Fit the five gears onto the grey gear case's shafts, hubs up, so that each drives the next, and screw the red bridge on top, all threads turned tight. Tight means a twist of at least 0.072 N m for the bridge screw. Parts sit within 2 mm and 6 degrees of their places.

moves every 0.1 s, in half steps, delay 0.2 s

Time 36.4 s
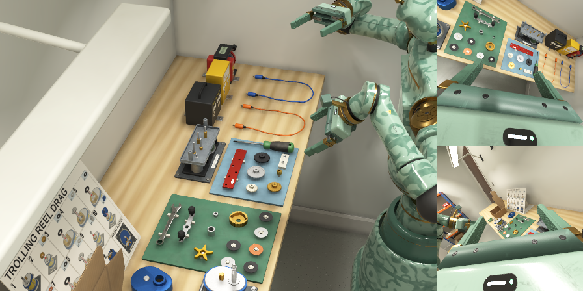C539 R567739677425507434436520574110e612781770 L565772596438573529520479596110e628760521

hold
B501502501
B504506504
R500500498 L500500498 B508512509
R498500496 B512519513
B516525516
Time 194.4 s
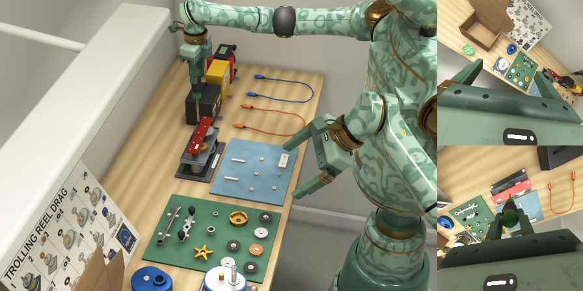C539 R487772661500600500540500592032e551738687 L543723505433573510491479597110e622719453

R491526473498490502500
R497518492
hold
hold
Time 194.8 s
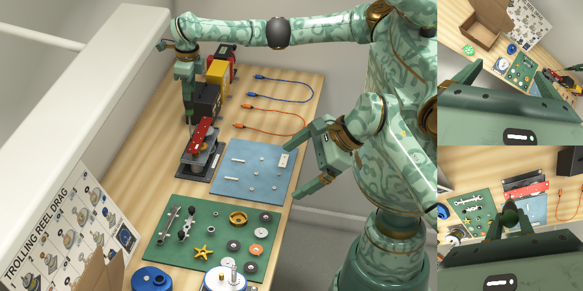C539 R482777647500600500524500597032e547741675 L543723505433573510491479597110e622719453

hold
hold
R502498502
hold
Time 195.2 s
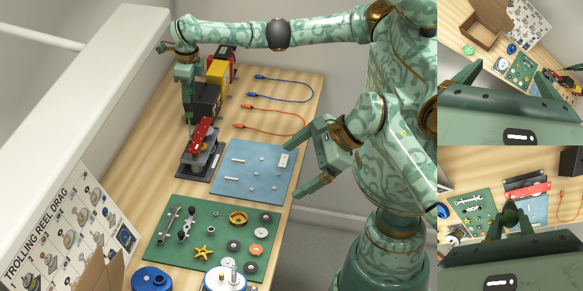C539 R482777647500600500524500597032e547741675 L543723505433573510491479597110e622719453

hold
R502498500
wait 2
R499502488
R496506478
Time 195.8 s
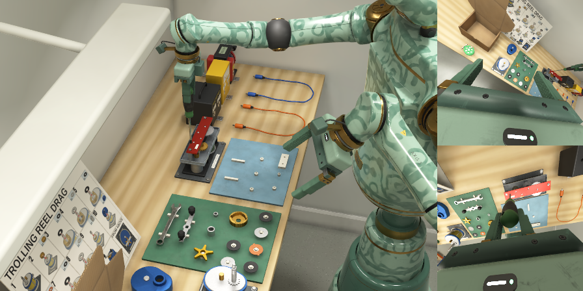C539 R482777648500600500524500597032e547741675 L543723505433573510491479597110e622719453

R496508480
R499510488
R502510496
R500508500
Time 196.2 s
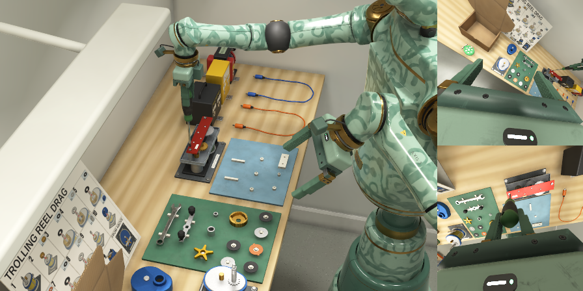C539 R482778644500600500524500597032e546741673 L543723505433573510491479597110e622719453

R500506500
hold
hold
R500508502500500500500
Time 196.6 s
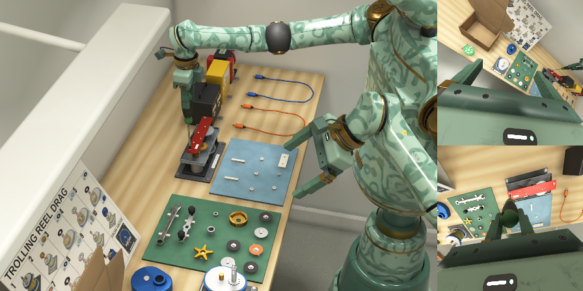C539 R482780644500600500524500597032e546742672 L544723505432573510491479597110e622719453

R502508502500502500500
R502508502500516500500
R500508502500530500500
R500506502500536500500
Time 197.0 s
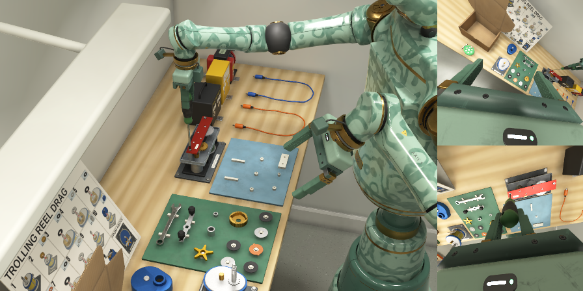C539 R482780644500600500525500597032e546742672 L544723505432573510491479597110e622719453

R500506502500538500500
R500506502500538500500
R500504500502536498500
R500504500502536498500
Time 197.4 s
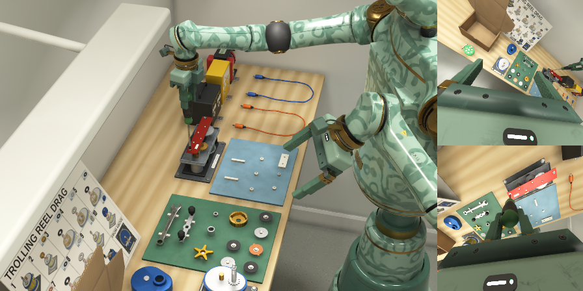C539 R482780644499600500551501586032e547741673 L543723505432573510491479597110e622719453

R502504502500538500500
R502504502500538500500
R502504502500538498500
R500504502502538498500
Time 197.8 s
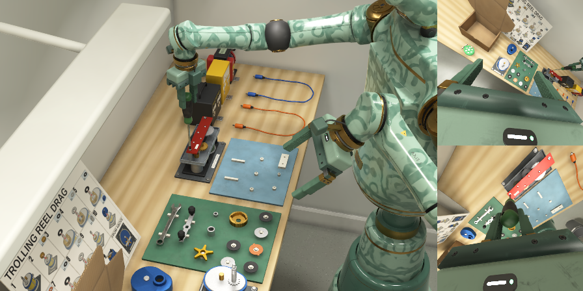C539 R482780643499600500571501571032e546741674 L543723505432573510491479597110e622719453

R500504502502538498500
R502504502500540498500
R502504504500538498500
R502504502500524498500
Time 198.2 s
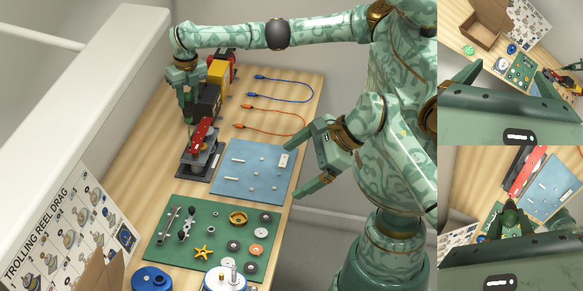C539 R482780643499600500589501546032e546740674 L543723505432573510491479597110e622719453

hold
hold
R502500502502494498500
R502496502502488498500
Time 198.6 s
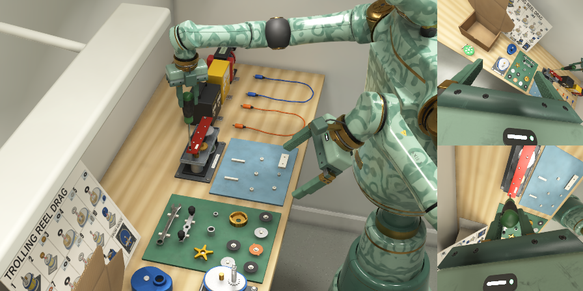C539 R482780643499600500594501534032e546739675 L543723505433573510491479597110e622719453

R504488500500490498500
R506482495
R507482487
R508488483
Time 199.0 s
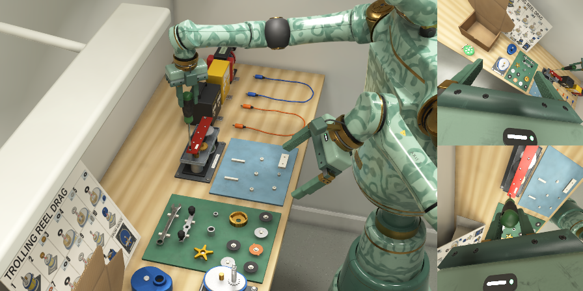C539 R482779643500600500592500539032e546738674 L543723505433573510491479597110e622719453

R505494487
hold
hold
hold
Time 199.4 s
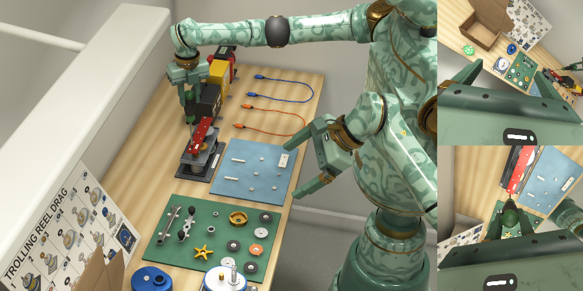C539 R483777641500600500592500539032e546738674 L543723505433573510491479597110e622719453

R507480507500498500500
R514464517500492500500
R532474541502480502500
R549494569502470502500e537518573
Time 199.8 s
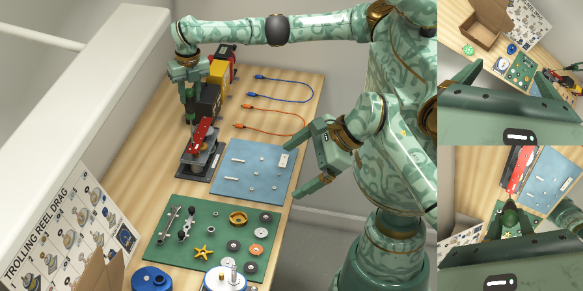C539 R484773642500600500591500542032e546736676 L543723505433573510491479597110e622719453

R558516581500466500500
R561532582500466500500
R560546580502466500500
R558554577502466500500
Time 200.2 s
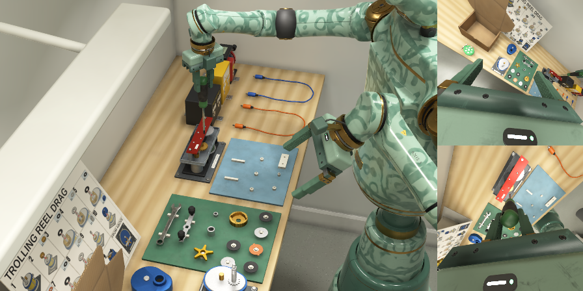C539 R496776659498600501578501563032e557742694 L543723505433573510491479597110e622719453

R556560575502466500500
R553564571502468500500
R549564567502470502500
R544560562502474502500e567528531
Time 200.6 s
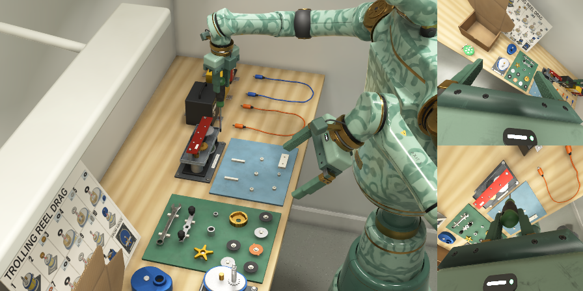C539 R507787673498600501562500579032e569747704 L543723505433573510491479597110e622719453

R532548541502482500500
R518536520500490500500
R507518509500496500500
hold
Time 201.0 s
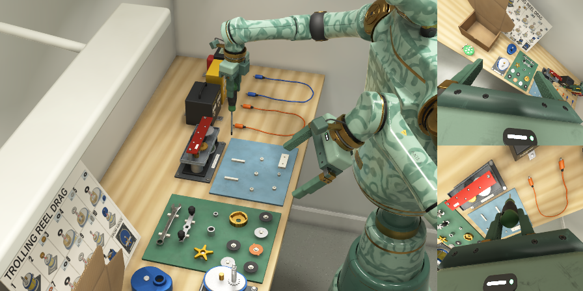C539 R515799684497600501548500588032e582753710 L544723505432573510491479597110e622719453

R500500500
hold
R500502500
R500514500
R500528498
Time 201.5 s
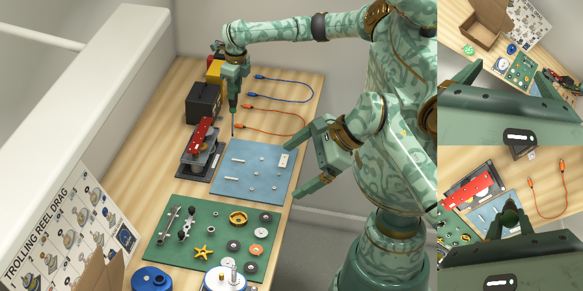C539 R515801685497600501547500588032e584754711 L543723505433573510491479597110e622719453

R500526498
R500518500
R500510500
hold
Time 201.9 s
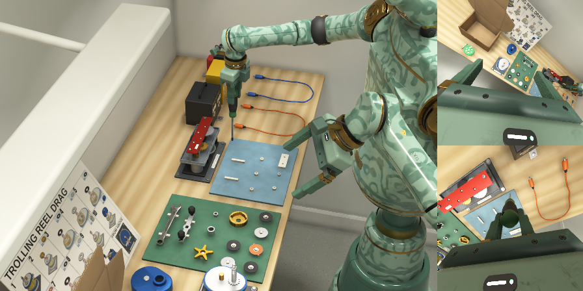C539 R515806684498600501547500588032e584756709 L543723505433573510491479597110e622719453

hold
hold
R516504496496500500509
R529504493494500501500
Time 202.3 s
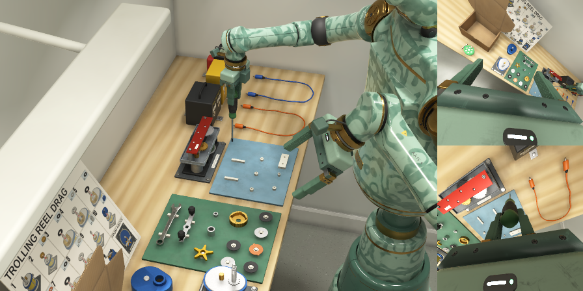C539 R515806684497600501547500588032e584757709 L544723505432573510491479597110e622719453

R541506488494500499500
R547506487492498501500
R559512484490496503500
R570518481488496503500e563488528
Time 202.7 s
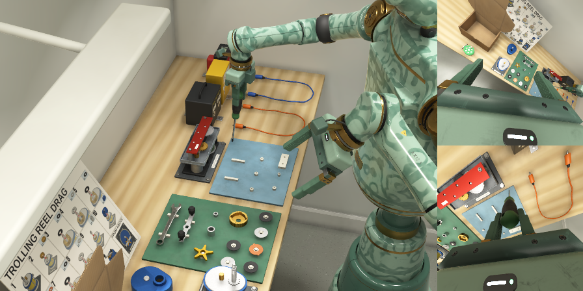C539 R522807683496600498547504588033e591755714 L543723505432573510491479597110e622719453

R576530480488494501500e569492523
R576540480488492501500e566494518
R571550483490492503500e565502508
R565558483490490503500e562514498
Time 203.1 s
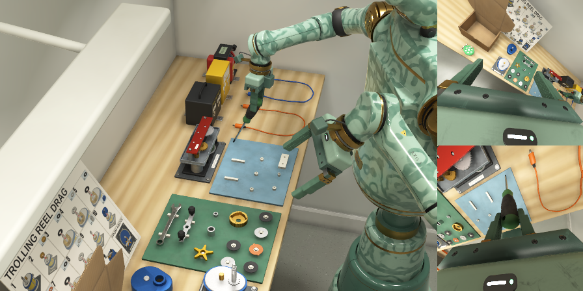C539 R537812679494599489543513589033e606753719 L544723505432573510491479597110e622719453

R557566486492490501500e557526488
R551572489492488501500
R541574492494488503500
R533576493496488502500
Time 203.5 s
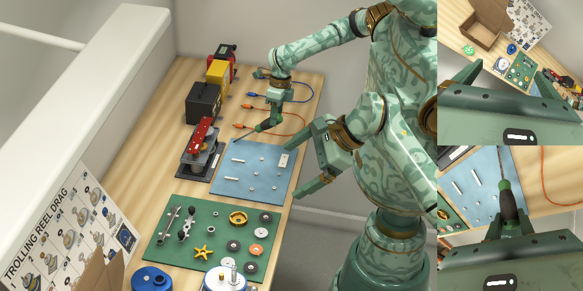C539 R551826675493598481535520591033e619758717 L543723505432573510491479597110e623719453

R523568494498488500500
R514556497500490500500e512532475
R506540499500494500500
R502526500
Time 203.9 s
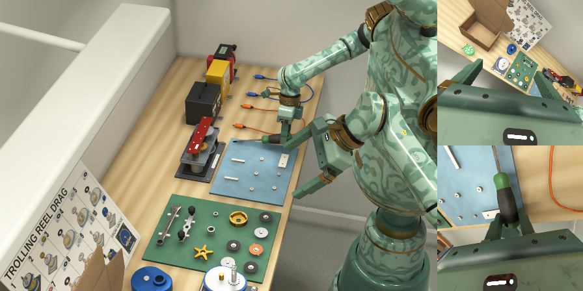C539 R557841673494597477526523594033e624765712 L543723505432573510491479597110e623719453

R500512500500500500500
hold
hold
R500502502
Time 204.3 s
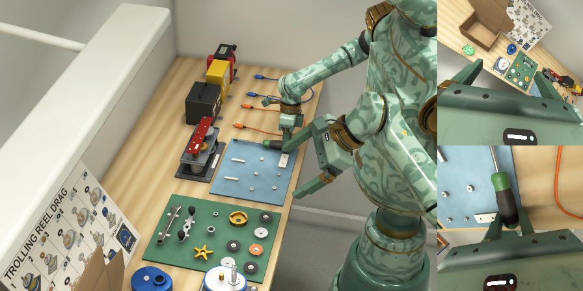C539 R558846673494597477524524594033e624767710 L544723505432573510491479597110e622719453

R500502502500500500510
R500502502500500500506
hold
hold
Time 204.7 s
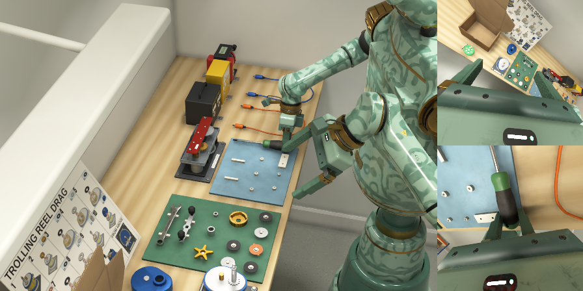C539 R558846673494597477524524594035e625767710 L543723505432573510491479597110e623719453

hold
hold
R500482504
R501464508502500500503
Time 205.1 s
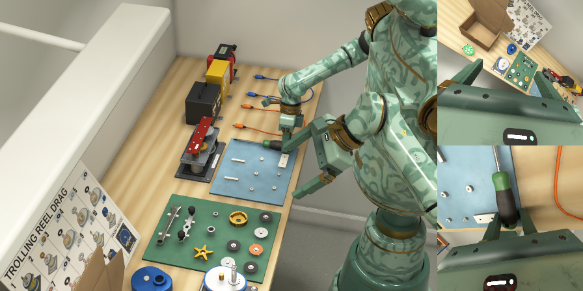C539 R558846673494597477524524594039e625767710 L543723505432573510491479597110e622719453

R501456510504500504500
R501456508509500507506e512476517
R498460504517502512500
R494464503524504520507
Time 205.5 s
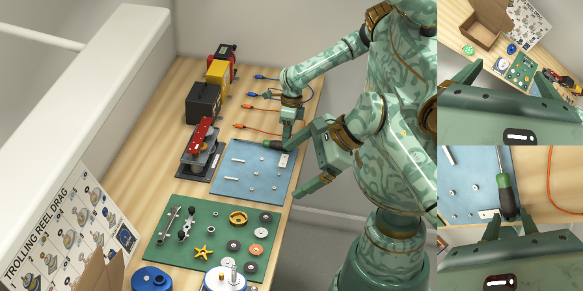C539 R558838675491598480524521595048e626761715 L543723505432573510491479597110e622719453

R492466503526504523500
R492468503526504523505
R494470501522502520500
R496474500518502516500e520516484
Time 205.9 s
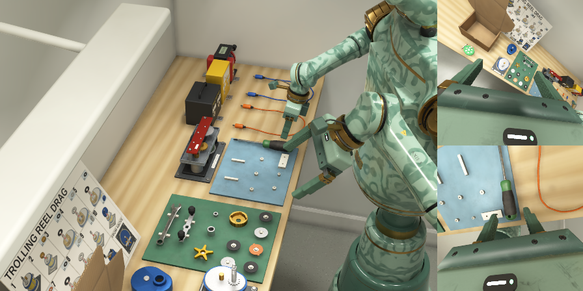C539 R557831676477597497524509597060e629760714 L543723505433573510491479597110e622719453

R496484500511502511500
hold
hold
hold
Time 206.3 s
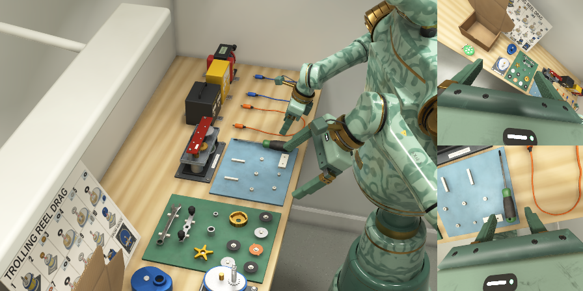C539 R556826676466594508525500597060e633763712 L543723505433573510491479597110e622719453

hold
hold
hold
hold
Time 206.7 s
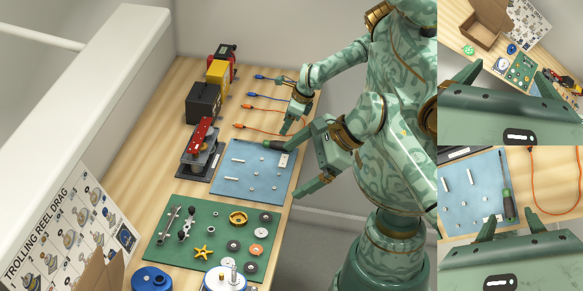C539 R556826676467594508525501597060e633763712 L543723505432573510491479597110e622719453

hold
hold
hold
hold
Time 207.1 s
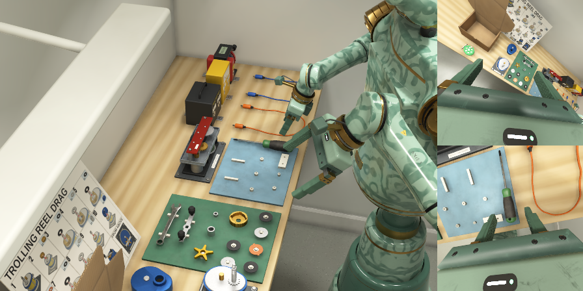C539 R556826676467594508525501597060e633763712 L543723505432573510491479597110e622719453

done
